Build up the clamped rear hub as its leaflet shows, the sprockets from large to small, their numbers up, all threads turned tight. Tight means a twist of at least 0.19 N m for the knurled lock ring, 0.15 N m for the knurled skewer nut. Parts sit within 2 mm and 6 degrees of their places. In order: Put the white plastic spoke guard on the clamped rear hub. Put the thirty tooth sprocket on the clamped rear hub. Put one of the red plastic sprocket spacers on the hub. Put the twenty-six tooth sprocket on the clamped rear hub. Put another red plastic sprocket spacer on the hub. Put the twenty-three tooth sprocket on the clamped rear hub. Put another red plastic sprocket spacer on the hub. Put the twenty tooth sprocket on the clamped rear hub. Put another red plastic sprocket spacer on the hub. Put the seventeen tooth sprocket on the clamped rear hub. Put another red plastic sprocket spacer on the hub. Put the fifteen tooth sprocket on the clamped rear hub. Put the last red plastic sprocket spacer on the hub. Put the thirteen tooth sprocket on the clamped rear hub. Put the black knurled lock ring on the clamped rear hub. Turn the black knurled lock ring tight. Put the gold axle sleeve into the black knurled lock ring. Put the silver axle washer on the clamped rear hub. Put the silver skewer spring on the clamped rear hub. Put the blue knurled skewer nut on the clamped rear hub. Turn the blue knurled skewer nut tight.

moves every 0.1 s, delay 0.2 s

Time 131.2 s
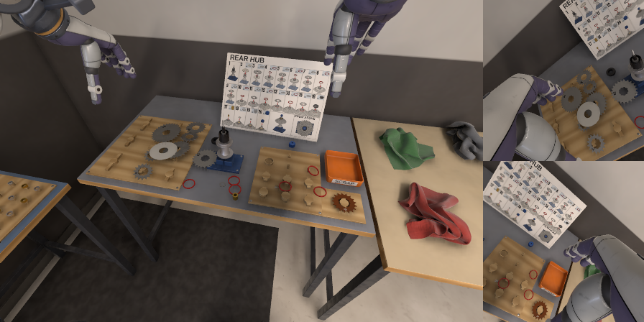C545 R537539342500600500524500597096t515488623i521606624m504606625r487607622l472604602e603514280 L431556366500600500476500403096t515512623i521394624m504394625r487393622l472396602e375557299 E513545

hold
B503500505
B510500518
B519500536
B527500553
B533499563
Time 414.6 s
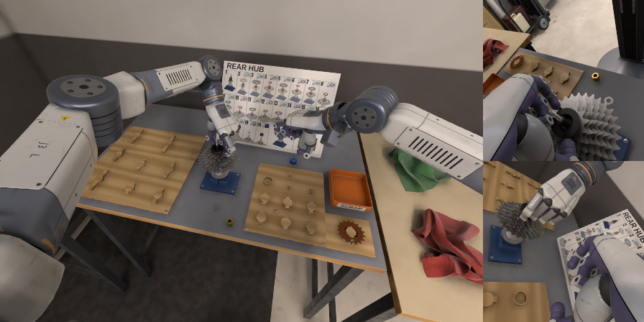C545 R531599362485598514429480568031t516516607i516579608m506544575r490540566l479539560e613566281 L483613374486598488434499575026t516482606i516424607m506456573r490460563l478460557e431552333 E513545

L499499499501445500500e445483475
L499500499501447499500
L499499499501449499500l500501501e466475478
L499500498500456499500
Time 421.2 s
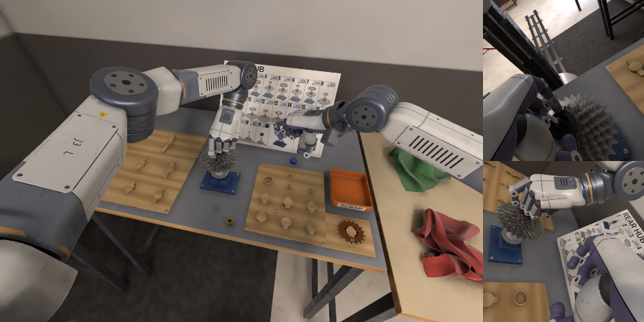C545 R531598362485598514429480568031t516516607i516579608m506544575r490540566l479539560e614565282 L482612374485599504525500597020t518477607i517430608m506455563r490457556l478458551e451550334 E513545

hold
L501500500500500500500
hold
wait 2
L502500500500499502500t498492497i501509497
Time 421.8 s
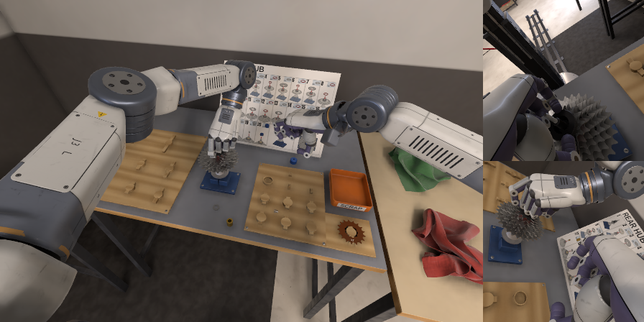C545 R531598362485598514429480568031t516516607i516579608m506544575r490540566l479539560e614565282 L482612374486599504525500597020t517477607i517430608m506455563r490457556l478458551e450550334 E513545

L504501500500498502500t499498499i500502499
L504501500500497502500t500502500i500499500
L504501500501497501500t500504500i500496500
L502500500501497501500t499505500i499495500
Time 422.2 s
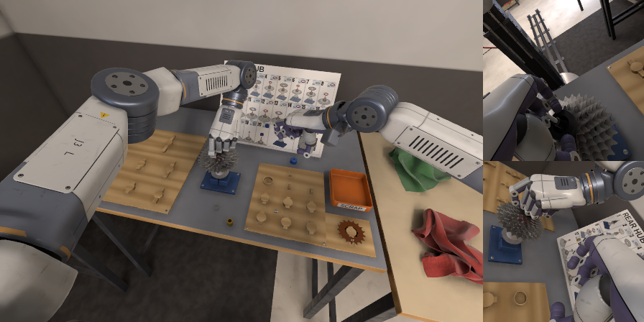C545 R531598362485598514429480568031t516516607i516579608m506544575r490540566l479539560e614565282 L482612374485599503524501597020t517477607i517430608m506455563r490457556l478458551e451550334 E513545

L500500500500494501500
L500500500500480500500m500501502r500501502l500501501
L500500501500464500500m500501506r500503503l500501503
Re500500500 L499500502500452500500r500502506l501503504e476505501
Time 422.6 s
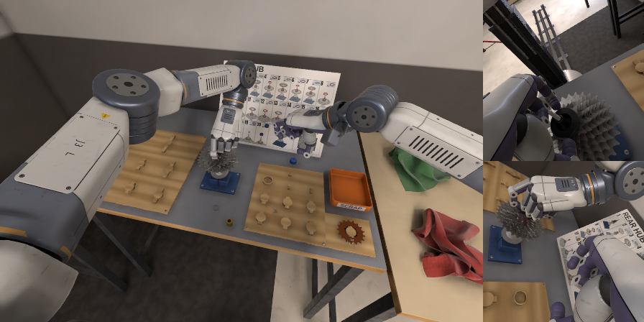C545 R531598362485598514429480568031t516516607i516579608m506544575r490540566l479539560e613565282 L482612374483599502516500599027t516482606i516425608m506455563r490457556l478458551e451551334 E513545

L499500502499448500500m500500506r500501504l501502505
L499500501500446500500m500500506r500500503l501501502e449498498
L499500501500445500500r500500502l500500502
Re500500500 L498499501500445500500m500500503r500500502l500500502e436493488
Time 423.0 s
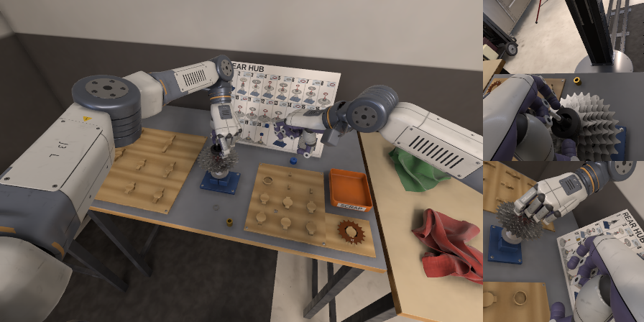C545 R531598362485598514429480568031t516516607i516579608m506544575r490540566l479539560e613565281 L483612374485599492453500588027t516482606i516424608m506456570r490460562l478461556e443553334 E513545

L498499500500445499500r500500502
L499499500500445499500r500500502l501500502e438490478
L499499500500445499500r500500502
L498500500500446500500l501500502e454479475
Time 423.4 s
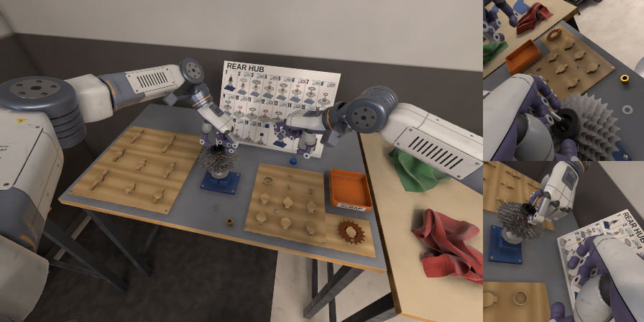C545 R531599362485598514429480568031t516516607i516579608m506544575r490540566l479539560e613566281 L482613374493598484408499540027t516482606i516424608m506456574r490460564l478461558e419551331 E513545

L499500499500448500500r500500501l500500501
L500500498501455499500
L500500498501463499500
L500499499500468500500e502464493
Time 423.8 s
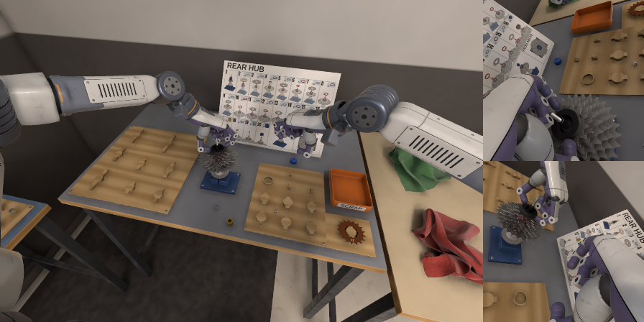C545 R531598362485598514429480568031t516516607i516579608m506544575r490540566l479539560e614565282 L482612374506598483409499459027t516482606i516424608m506456574r490460566l479461559e401544322 E513545

L500500500500471500500e515455497
L500499500500474500500
L500500499499477500500e518466498
L500500499499478500500e508487499
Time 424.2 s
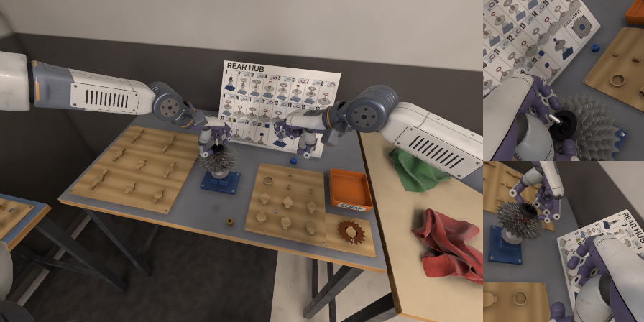C545 R531598362485598514429480568031t516516607i516579608m506544575r490540566l479539560e614565281 L482612374513599489434500425027t516482606i516424608m506456574r490460566l478461560e400530318 E513545

L499501499499478500500e497505500
L499501500500473500500e489520502
L499501500500462500500e488534506
L500500500500452500500e500540513
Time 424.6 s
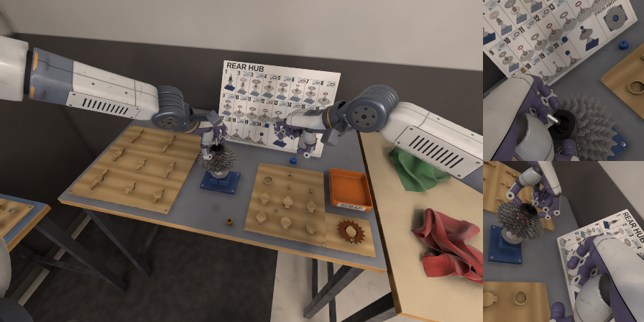C545 R531598362485598514429480568031t516516607i516579608m506544575r490540566l479539560e613565282 L482612374516598492460499408027t516482606i516424608m506456574r490460566l478461560e404522318 E513545

L500499500500447500500
L501499499500445500500
L501500499500445501500
L501501498500451501500
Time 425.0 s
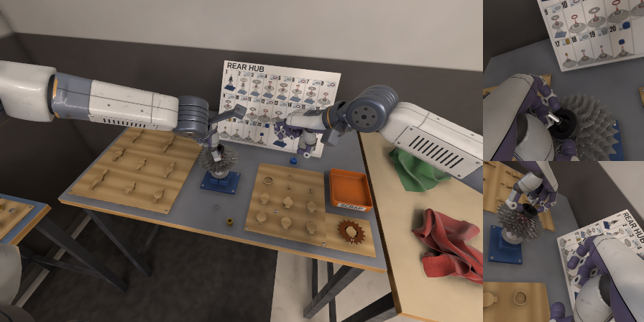C545 R531598362485598514429480568031t516516607i516579608m506544575r490540566l479539560e614565282 L482612374518598504524499403027t516482606i516424608m506456574r490460566l478461560e404535322 E513545

L501501499500470501500
L501500499499488501500
hold
hold
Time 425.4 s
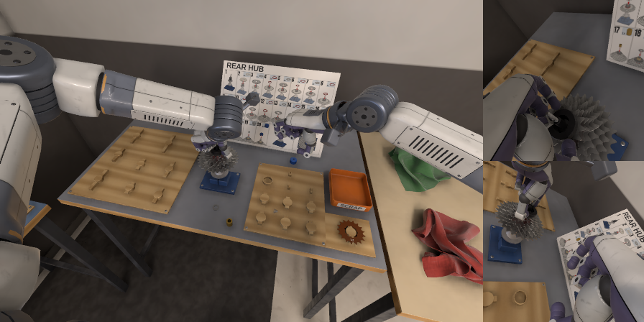C545 R531598362485598514429480568031t516516607i516579608m506544575r490540566l479539560e613565281 L482612374513598513571500430027t516482606i516424608m506456574r490460566l478461560e418537329 E513545

L499501500500501500500t500498500i500502500
Lt501495500i501505500
L499500501500502500500
L500500501500507500500i500505500
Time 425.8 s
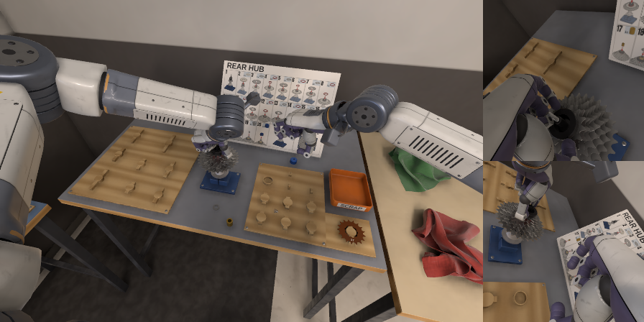C545 R531598362485598514429480568031t516516607i516579608m506544575r490540566l479539560e613565282 L482612374512598512572500430026t516482606i516425608m506456574r490460566l478461560e419537329 E513545

L500500501500525500500t499501499i500502499e478496491
L499500501500544500500t500496499i501506498m500500498r500500498l500500498
L499500501500555499500t500491497i502510496m500500497r500500497l501500497e452499477
L499500501500557499500t501489498i502511496m500500497
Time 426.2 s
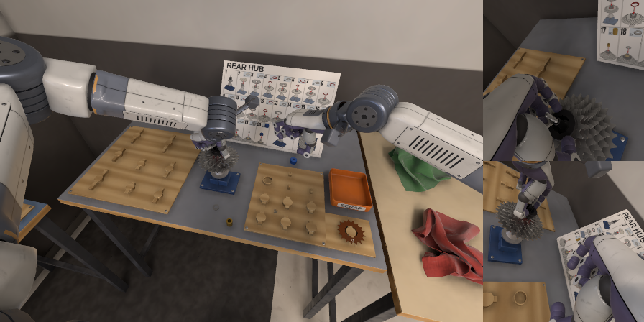C545 R531598362485598514429479568031t516516607i516579608m506544575r490540566l479539560e613565281 L482612374515599509554500416021t517479606i517429607m506456574r490460566l478461559e415536328 E513545

L500500501500551500500t500488497i502512496m500500497r500500497l501499497e467498480
L500500501500544500500t500487496m500500497r500500497e481494486
L500501501500540499500i502513495m500500497l500500498
L500501501501535499500m500500497r500500497l500500498
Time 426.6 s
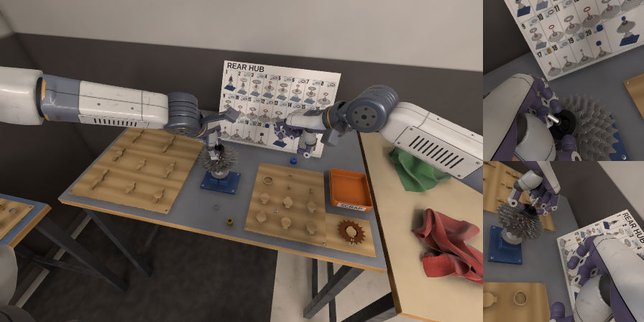C545 R531598362485598514429480568031t516516607i516579608m506544575r490540566l479539560e614565282 L482612374516599496484499401019t518478607i517431607m506456570r490460562l479460556e400536320 E513545

L500500501501531499500
L500500502500530500500m500500497r500499497l500499498e493522500
L500501502500531500500e492534501
L500501502500533500500t499487495m500500497r500499498l500499498e497543504
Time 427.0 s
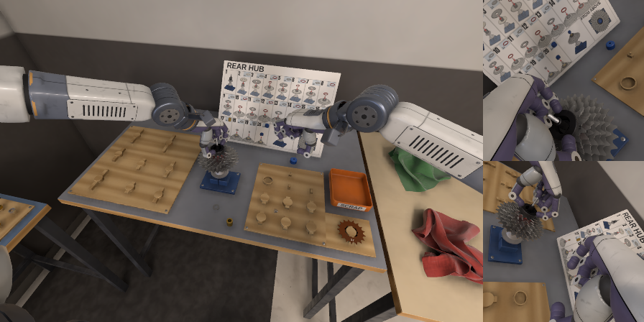C545 R531598362485598514429480568031t516516607i516579608m506544575r490540566l479539560e613565282 L482612374513598489440499420019t518478607i517431608m506456567r490460559l479460553e396535317 E513545

L501500502500537499500e505543508
L501500502500540499500e515541511
L501501502500547499500m500499499r500499499l500499499
L501501502500551499500
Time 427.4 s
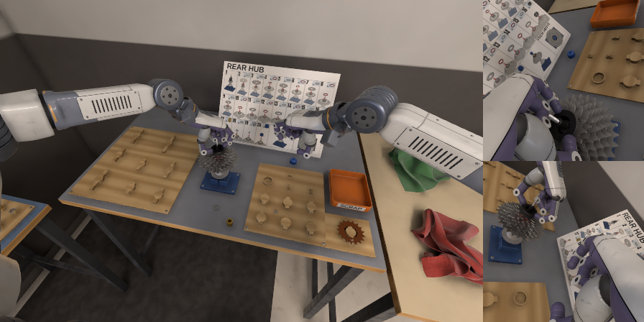C545 R531598362485598514429480568031t516516607i516579608m506544575r490540566l479539560e613565282 L482612374507598484410499456019t518478607i517431608m506456563r490459557l478459551e395550319 E513545

L501501502499546499500
L501501502499536500500
L501501501500530500500
L501501501500528500500
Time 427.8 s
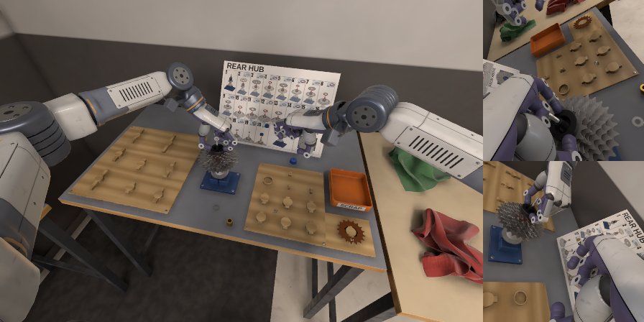C545 R531598362485598514429480568031t516516607i516579608m506544575r490540566l479539560e613565282 L482612374497598483402500518020t519478607i517431608m506455563r490458556l478458551e408560327 E513545

L501501501499528500500
L502501501499528501500e536493511
L502501501500528501500
L502501501500528501500
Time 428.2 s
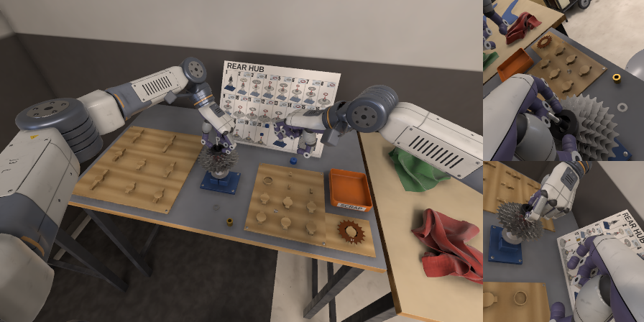C545 R531598362485598514429480568031t516516607i516579608m506544575r490540566l479539560e614565282 L482612374491599486416500554020t519478607i517431608m506455563r490458556l478458551e421561331 E513545

L502501501499528500500
L502501501499529501500
L502501501500529501500
L502501500500529501500
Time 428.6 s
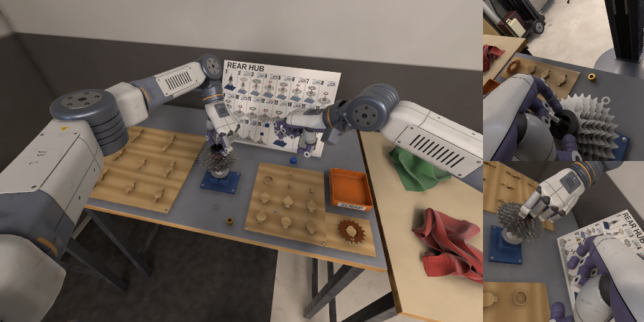C545 R531598362485598514429480568031t516516607i516579608m506544575r490540566l479539560e614565282 L482612374486599490442500581020t519478607i517430608m506455563r490458556l478458551e434558334 E513545

L501501500500528501500e524495501
L501501500500528501500e523488502
L502501500500528501500e521483501
L502501500500528501500e518485500
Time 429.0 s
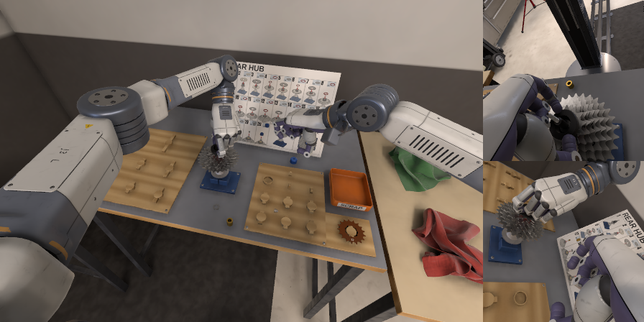C545 R531598362485598514429480568031t516516607i516579608m506544575r490540566l479539560e614565282 L482612374483599497478499598020t518477607i517430608m506455563r490458556l478458551e444558335 E513545

Re500498500 L501501500499528501500t497487495r499499500e515487499
L501501500499526501500
L502501500500517501500
L502501500
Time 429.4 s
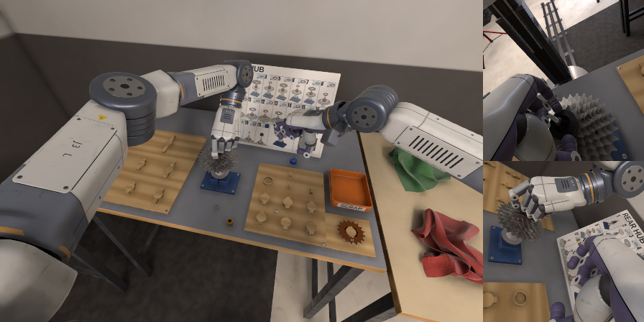C545 R531598362485598514429480568031t516516607i516579608m506544575r490540566l479539560e614565282 L482612374483599503516500599020t517477607i517430608m506455563r490458556l478458551e450552335 E513545

hold
hold
L501500501500500500500
hold
hold
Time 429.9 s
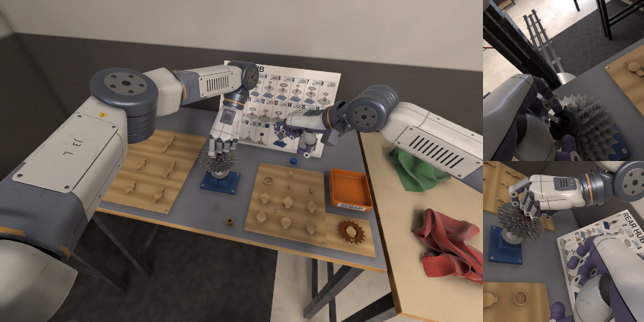C545 R531598362485598514429480568031t516516607i516579608m506544575r490540566l479539560e614565282 L482612374483598505526499597020t517477607i517430608m506455563r490457556l478458551e451550334 E513545

hold
L502501500500499501500t499490496i502511496
L503501500500498501500t500496499i501504499
L503501500500497501500t500501500i500499500
L502501500500497500500t499503500i499497500
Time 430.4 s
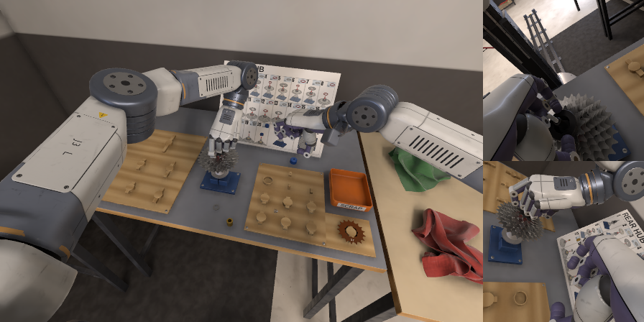C545 R531598362485598514429480568031t516516607i516579608m506544575r490540566l479539560e614565282 L482612374484599505525499597020t517477607i517430608m506455563r490457556l478458551e451550335 E513545

L502501500500497500500t498505501i499495500
L501500500500494500500t499504500
L501500501500480501500m500500501r500500501l500500501
Re500500500 L500500501500464500500m500501505r500501502l500502504e491506501
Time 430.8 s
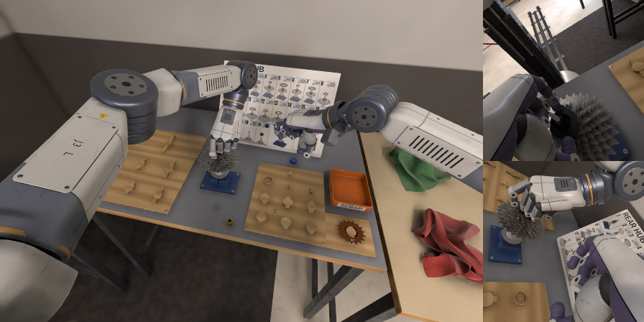C545 R531598362485598514429480568031t516516607i516579608m506544575r490540566l479539560e614565282 L482612374484599504522499598023t517479607i517428608m506455563r490457556l478458551e451551334 E513545

L499501501500453500500m500501506r500502506l500501503
L498500502500448500500m500500506r500501504l501501504
L499500502499445500500m500500506e450500497
L499499501499445499500m500500505r500500502l501502504
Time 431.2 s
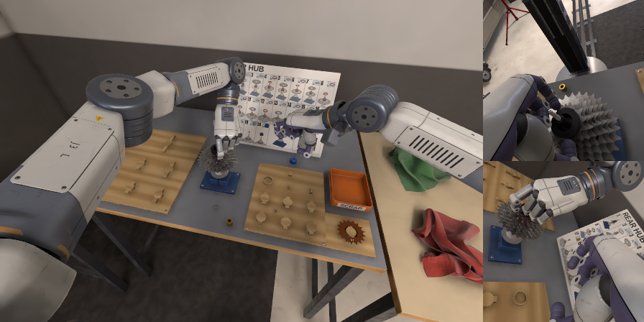C545 R531598362485598514429480568031t516516607i516579608m506544575r490540566l479539560e613565282 L483612374483598499488499599027t516482607i516425608m506456566r490458558l478459553e446553335 E513545

Re500499500 L498499501500444499500e435493488
L498499500501444499500m500500502r500500502l501501503
L498499500501444499500r500500502e437488478
L499499499500449499500r500500502
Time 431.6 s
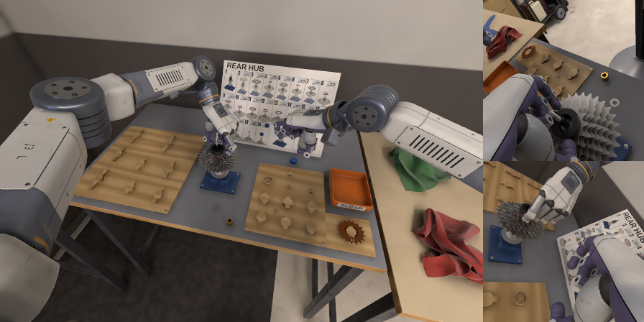C545 R531598362485598514429480568031t516516607i516579608m506544575r490540566l479539560e613565281 L482613374489598486418499557027t516482607i516425608m506456573r490459563l478461557e425552332 E513545

L499499499500466499500l500500501
L501499500500485499500r500501501
Lr500501501
hold
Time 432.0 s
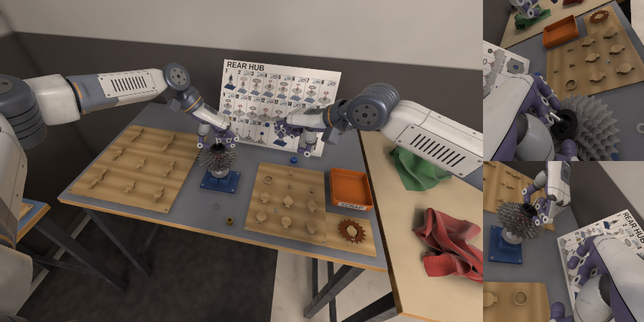C545 R531597362485598514429480568031t516516607i516579608m506544575r490540566l479539560e614565282 L482611374501598482400500494027t516482607i516425608m506456574r490459565l479461559e405547325 E513545

L500500500
hold
hold
L499500499
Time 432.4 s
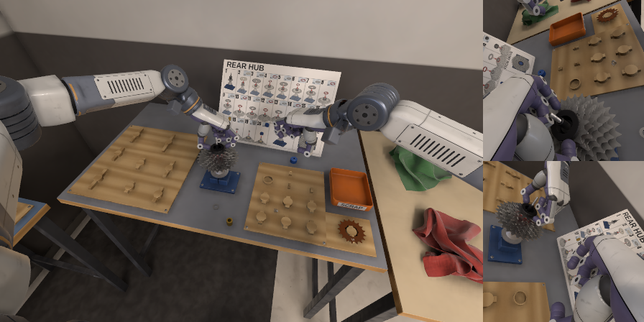C545 R531597362485598514429480568031t516516607i516579608m506544575r490540566l479539560e613565281 L483611374502598482400500491027t516482607i516425608m506456574r490460566l479461560e404547324 E513545

hold
L499500500
hold
hold
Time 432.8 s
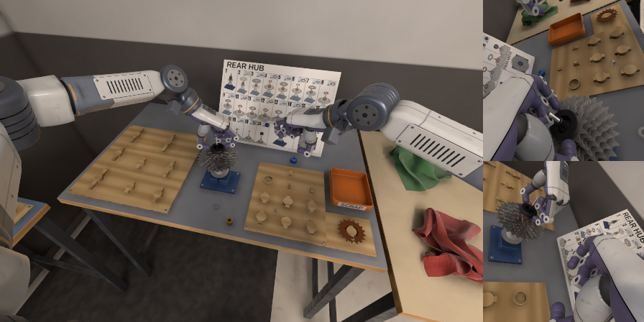C545 R531597362485598514429480568031t516516607i516579608m506544575r490540566l479539560e613565282 L482611374502598482400500491027t516482607i516425608m506456574r490460566l479461560e404547324 E513545

hold
L500500499t501495500i501505500
L500500499500501500500
L500500499500503500500i501505500
L501500500500505500500t500502500i500501500
L501500500500514500500t500498499i500505498m500500499r500500499l500500499
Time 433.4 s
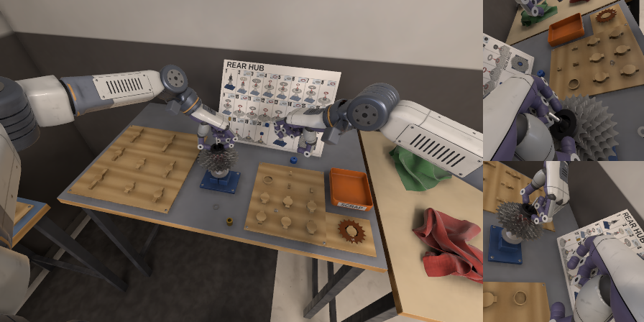C545 R531597362485598514429480568031t516516607i516579608m506544575r490540566l479539560e613565282 L482611374501598482400500492022t517479607i517428608m506456574r490460566l479461560e404547324 E513545

L501500500500523500500t500492497i501509496m500500497r500500497l501500497
L501501500500529500500t501489496i502511495e528505513
L501501499500530500500t500490497m500500497r500500497l501499497
L501501499500530500500t499488497i502513496m500500497r500500497l501499497
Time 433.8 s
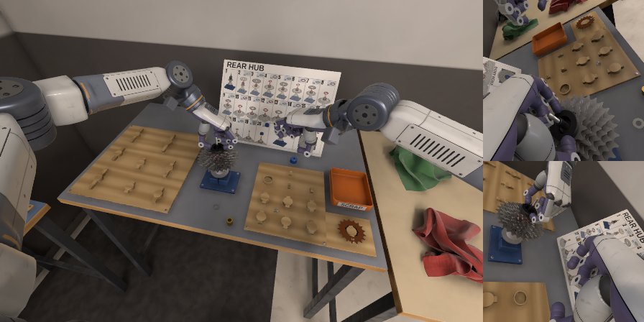C545 R531597362485598514429480568031t516516607i516579608m506544575r490540566l479539560e613565282 L482611374498598483401500515020t517478606i517430607m506456572r490460564l479461558e408549327 E513545

L501501499500530500500m500500497
L501501499500531501500t497487496m500500497r500500497l500500498e536504510
L500502499500530501500i502512495m500500497r500499497l500500498
L500502499500523501500
